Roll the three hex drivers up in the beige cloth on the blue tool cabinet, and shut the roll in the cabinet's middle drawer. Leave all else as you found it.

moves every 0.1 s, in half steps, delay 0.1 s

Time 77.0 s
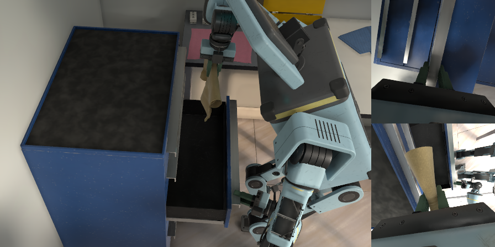C547 R529728518491600501599509494018e539685593 L556836469408500540500600501024e577794390

hold
hold
hold
hold
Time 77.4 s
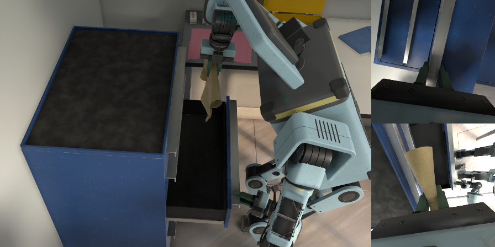C547 R529728518491600501599509494018e539685593 L556836469408500540500600501024e577794390

hold
hold
R502510498
R502524498500500502500
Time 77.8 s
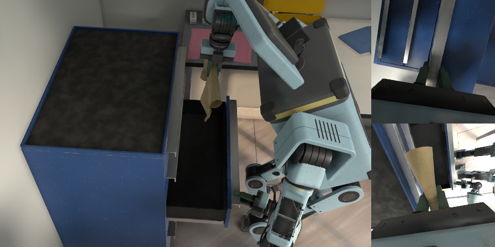C547 R529728518491600501599509494018e539685593 L556836469408500540500600501024e577794390

R500546500501500506500
R500566500500500508500e492520507
R500586500500500510500e489528504
R500598500501500513500e482536500
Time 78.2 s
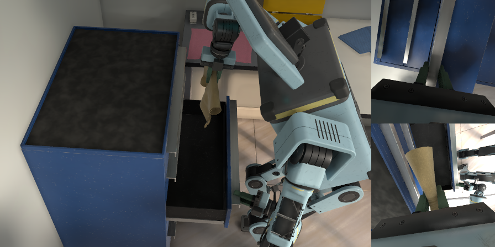C547 R529737518488599501599512494018e538688594 L556836469408500540500600501024e577794390

R500604500501500515500e477544495
R500604498499500514500e477544493
R500604500499498512500e478544487
R500604500501500513500
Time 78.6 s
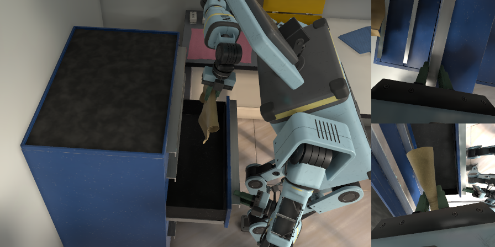C547 R529759518478598502597522494018e533697593 L556836469408500540500600501024e577794390

R500604500501500515500
R500604498501500515500
R500602500501500513500
R500602500501500513500e480568471
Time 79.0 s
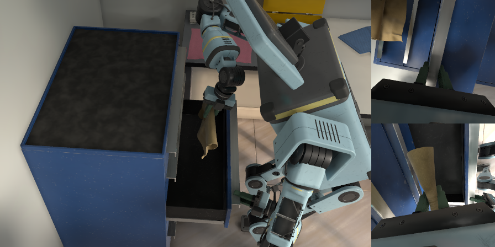C547 R529782518468595502595532495018e527709588 L556836469408500540500600501024e577794390

R500604500499500514500e486574472
R498602500499500514500e490576471
R498602500501500513500
R498604500501500513500
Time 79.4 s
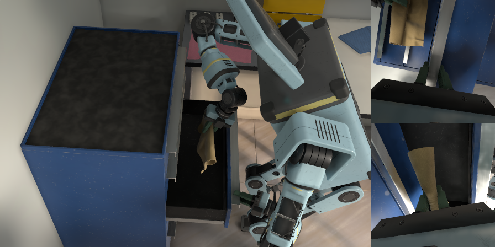C547 R529805518460591503591541495018e524725582 L556836469408500540500600501024e577794390

R496602499501500515500
R494600501499498512500
R490592500500498510500e511562480
R485582501500500508500e511550480
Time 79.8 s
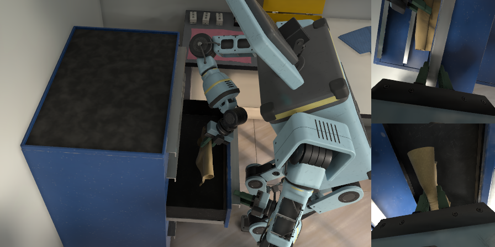C547 R529827518451587503587549496018e525743577 L556836469408500540500600501024e577794389

R480566500e509536486
R475554503500500502500e508526493
R471546504500500502500
R467540503
